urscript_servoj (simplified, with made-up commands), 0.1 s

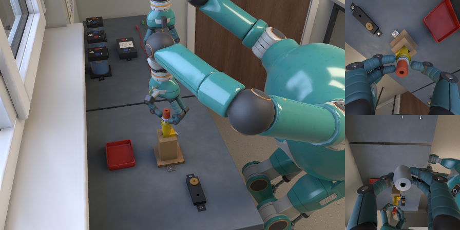R joints 149 66 -75 87 116 -113 -129, 507 -168 250, 0 0 -100, -99 -15 0, 28, tips 0 -24 145, 12 22 146, -12 22 147. L joints 149 54 -90 86 -61 95 23, 524 74 156, -4 1 -100, 76 -65 -4, 28, tips 0 24 130, 12 -21 131, -12 -21 131. Torso joints 275. Base. Camera 598 830 779, -9 -77 -63, -99 13 -2
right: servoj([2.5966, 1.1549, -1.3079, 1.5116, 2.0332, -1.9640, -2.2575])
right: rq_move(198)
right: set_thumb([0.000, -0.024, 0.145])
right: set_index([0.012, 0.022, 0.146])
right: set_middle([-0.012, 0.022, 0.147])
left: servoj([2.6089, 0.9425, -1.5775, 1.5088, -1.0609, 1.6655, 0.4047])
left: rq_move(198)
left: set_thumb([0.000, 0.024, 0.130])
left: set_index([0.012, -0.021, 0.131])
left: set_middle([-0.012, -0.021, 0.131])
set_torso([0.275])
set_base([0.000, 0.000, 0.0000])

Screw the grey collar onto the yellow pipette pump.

right: rq_move(229)
right: set_thumb([0.000, -0.009, 0.140])
right: set_index([0.012, 0.011, 0.143])
right: set_middle([-0.012, 0.008, 0.142])
left: rq_move(192)
left: set_thumb([0.000, 0.025, 0.130])
left: set_index([0.012, -0.023, 0.131])
left: set_middle([-0.012, -0.024, 0.131])
